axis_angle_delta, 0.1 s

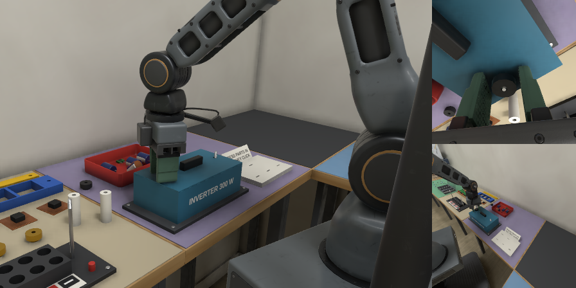R 387 195 91, 0 0 -100, -97 22 -1, 34. Base. Camera -208 537 378, 75 -58 -32, -59 -80 7

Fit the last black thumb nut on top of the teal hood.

position: 0.1 0.1 1.1; rotation: 0.00 0.00 1.00 1.3
base: 0.0 0.0 0.0
